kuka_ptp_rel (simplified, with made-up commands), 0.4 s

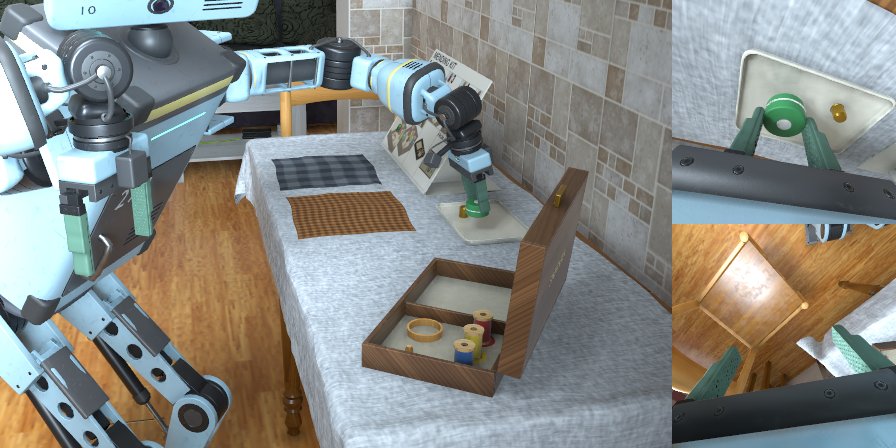R joints 47 101 14 134 119 -103 48, 304 -376 280, 0 0 -100, 0 100 0, 110. L joints 120 63 -98 89 -105 73 -115, 583 466 69, 22 16 -96, -59 81 0, 46. Torso joints 337. Base. Camera 846 -1114 658, -32 87 -37, 94 34 -1

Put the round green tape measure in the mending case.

R: PTP_REL {A1 -0.02, A2 0.06, A3 0.04, A4 0.03, A5 0.04, A6 0.04, A7 0.02}
L: PTP_REL {A1 4.27, A2 -3.69, A3 -0.21, A4 7.57, A5 1.63, A6 2.79, A7 -1.66}
L: GRIP(39.6)
